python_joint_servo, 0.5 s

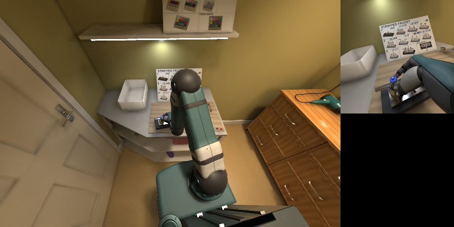R joints -8 43 138 -62 65, 543 108 107, 49 62 -61, 79 -62 0, 7, tips 15 31 124, 16 61 125, 7 44 63. Torso joints 655. Base. Head -12 52. Camera 15 158 821, 61 -13 -78, -21 -98 0
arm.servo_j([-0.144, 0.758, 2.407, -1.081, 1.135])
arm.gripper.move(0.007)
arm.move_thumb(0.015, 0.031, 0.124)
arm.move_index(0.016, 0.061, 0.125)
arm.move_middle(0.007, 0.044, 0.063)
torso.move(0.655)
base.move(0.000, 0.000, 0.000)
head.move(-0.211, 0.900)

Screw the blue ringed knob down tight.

arm.servo_j([-0.143, 0.776, 2.406, -1.119, 1.152])
arm.gripper.move(0.010)
arm.move_thumb(0.015, 0.028, 0.124)
arm.move_index(0.015, 0.064, 0.125)
arm.move_middle(0.007, 0.045, 0.063)
